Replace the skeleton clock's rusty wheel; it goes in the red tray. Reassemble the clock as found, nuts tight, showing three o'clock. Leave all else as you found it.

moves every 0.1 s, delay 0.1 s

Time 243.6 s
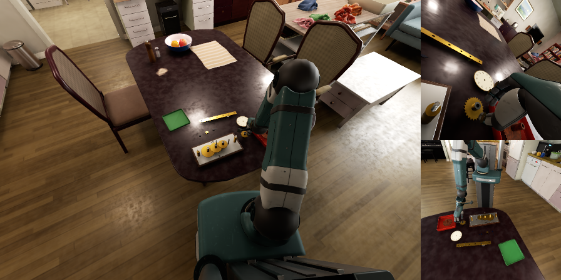C556 R559698396500600503517497598025t515527624i523567625m506567625e552563337

R494506501500499500500
R489511501500498500500
R490512501500498500500
R494510501
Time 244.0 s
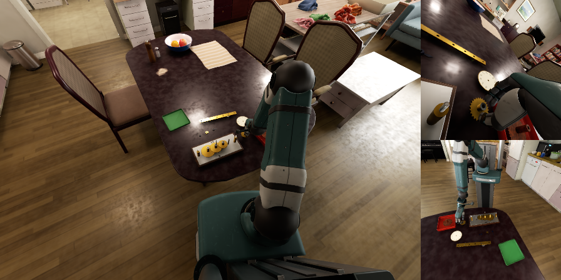C556 R556701396500600503515497599025t515527624i523567625m506567625e551565338

R498505500500499500500
R499502500
hold
R500500500
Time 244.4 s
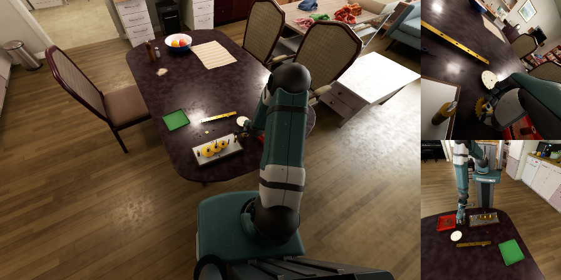C556 R555703397500600503514497599025t515527624i523567625m506567625e550567340

Rt500504500i500496500m500496500
hold
Ri500496500m500495500
Rt500504500i500496500m500495500
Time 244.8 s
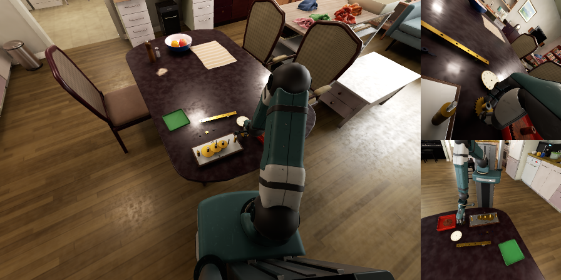C556 R555703397500600503514497599019t515530624i524563625m506563625e550567340

Rt500499500i500496500m500495500
Ri500501500m500495500
Rt500499500m500495500
Rt500501500i501500500m501500500
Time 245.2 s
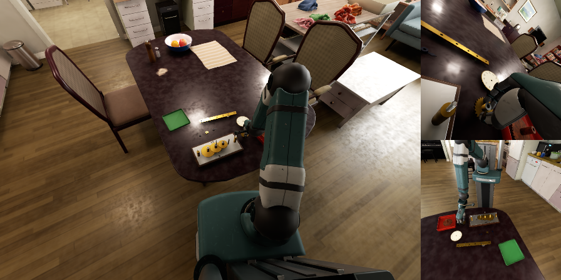C556 R555703397500600503514497599017t515528624i524562625m506558625e550567340

Rt501508498i500496499m500499499
Rt501514496i499492498m500496497
Rt501515496i498492498m499495497
Rt501512497i499494498m500496498
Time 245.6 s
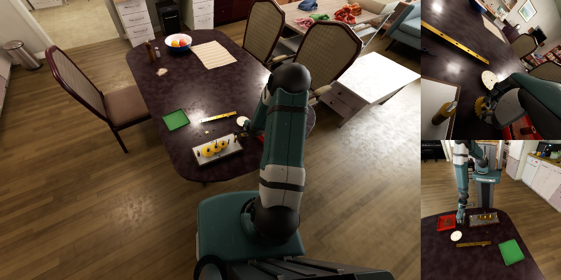C556 R555703397500600503514497599014t515530624i524561625m506556624e550567340

Rt502512497i499494498m500497499
hold
hold
hold
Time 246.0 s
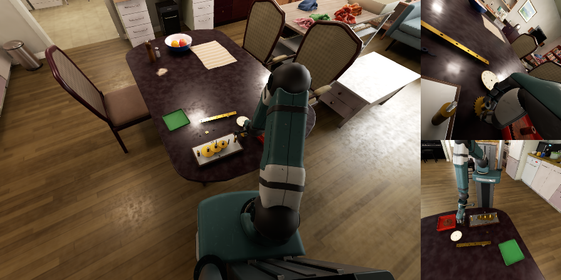C556 R555703397500600503514497599014t514530624i524561625m506556624e550567340

R500499500
R500496500
R500493500
R500487500i499494499m500497499
R498481499
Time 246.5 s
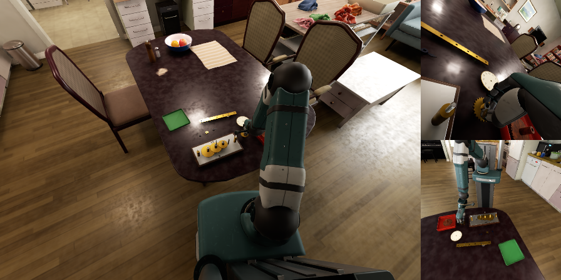C556 R555701397500600503514497599008t515535623i524559625m506555624e550566339

R495474497500499500500
R491468494500498500500t501510497i498493498m499496498
R484463490500497500500t501512496m499495498
R477461485500495500500t501513496i498492497
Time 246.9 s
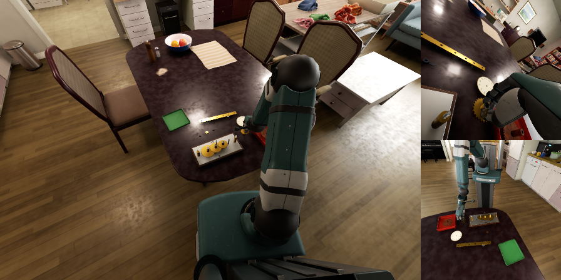C556 R553691395500600503513497599007t515535623i524559625m506554624e548557333

R470463481500493500500
R466468479499492500500t502514496i499491497m500495498
R464478478499492500500
R464490478500492500500
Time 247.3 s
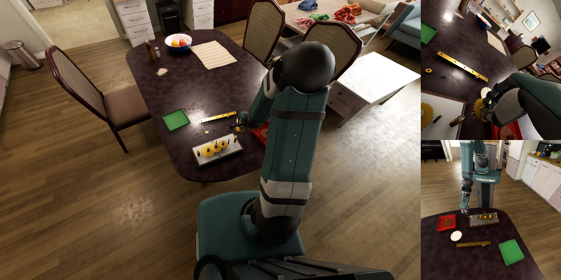C556 R541675388500600503504497600006t515535623i524559625m506554624e542544319

R471505482500493500500
R480516488500495500500
R488519494
R494516498
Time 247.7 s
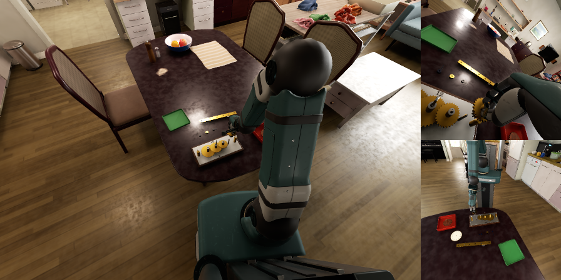C556 R530676381500600503493497600006t515536624i525559625m506554624e537543317

R497509499
R499503500500500500500
hold
hold
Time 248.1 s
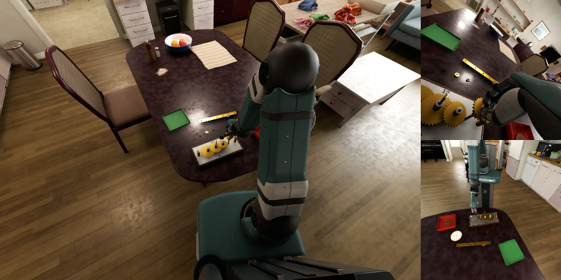C556 R528680380500600503493497600006t515536624i525559625m506553624e536546321

R502502500499505503500t501512496i497490497
R503504500499508506500t501513496i497488496m500496499
R502505500500506504500
R501504500
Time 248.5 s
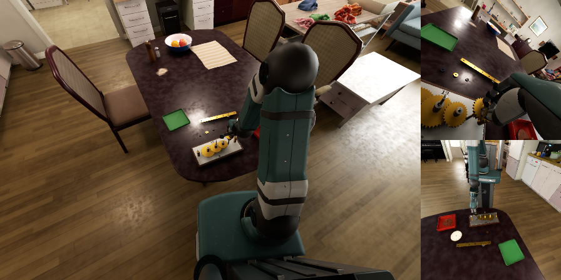C556 R528681380496600502499498600004t515536623i524559626m506551623e536546322

R500504500t502514495i497487496
R500504500
hold
hold
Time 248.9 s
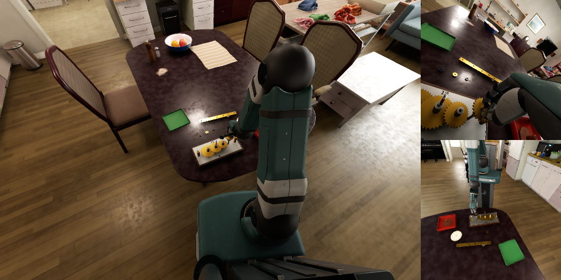C556 R528683380495600503501497600004t514536624i524559626m506551624e536548324

hold
R500505500
R500511500
R500514500
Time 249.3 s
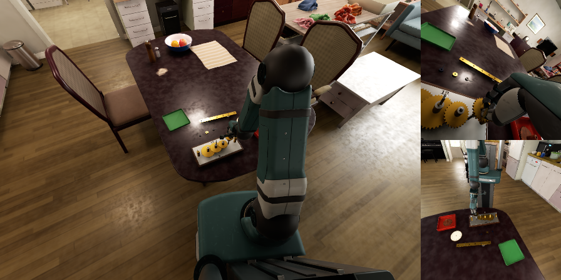C556 R528684380495600503501497600004t514536624i524559626m506551624e536549325

R500514500
R500514499
R500513499
R500513500
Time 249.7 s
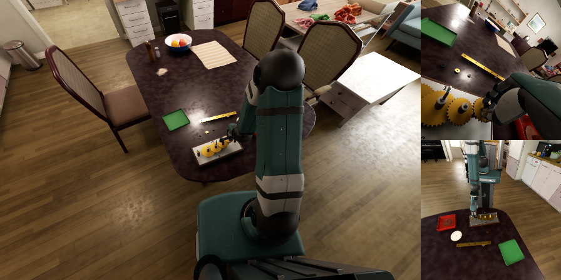C556 R528691380495600503501497600004t514536624i524559626m506551624e536553330

R500513500
R500509500i497486494m500498499
R500505500
hold
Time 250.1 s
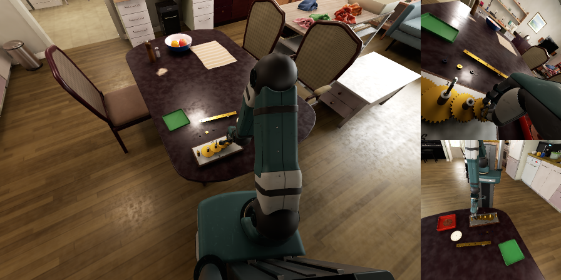C556 R528696380495600503501497600004t514536624i524558626m506550624e536558333

R500502500
hold
Rt503515495i498488495m500500501
R500500500
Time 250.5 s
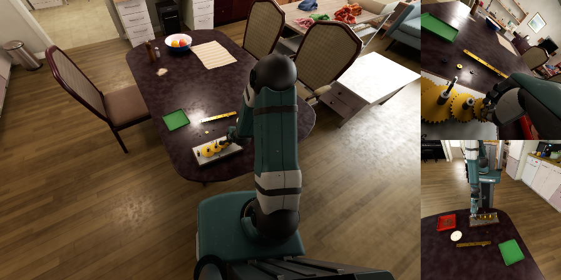C556 R528696380495600503501497600004t514535624i524558626m506550623e536558334

hold
hold
hold
R500500500
hold
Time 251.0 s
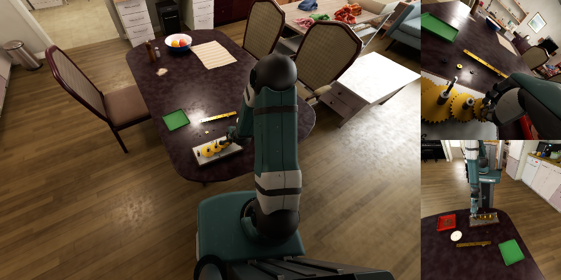C556 R529696380495600503501497600004t514535624i525558625m506551624e536558334

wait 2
Rt504514495m500499499
R500501500t502507498i498494498
R500502500t500499500i500501500m500501500
Rt500498500i500502500m500503501
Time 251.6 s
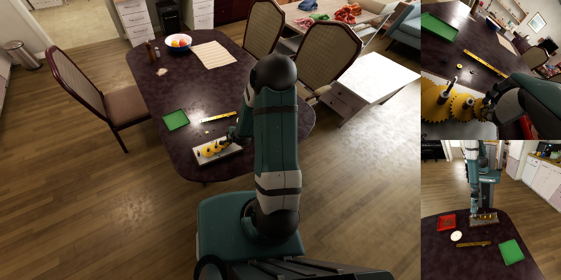C556 R529696380495600503501497600005t514535624i525558625m506551624e536558334

Rt500496500i500504500m500505501
Rt500488500i500511500m500518501
Rt501482500i499514499m500524500
Rt501482500i500511499m500522499
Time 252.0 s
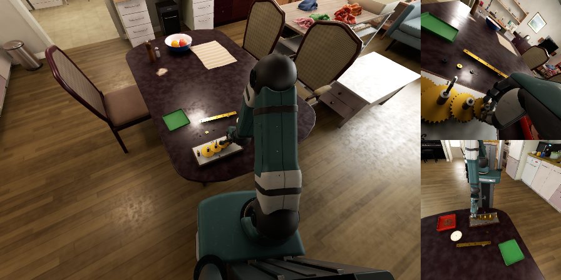C556 R529696380495600503501497600021t514528624i525566626m506562625e536558334

Rt501491500i499505500m500512500
Rt500501501i499500501m500500501
Rt500505501m500495501
hold
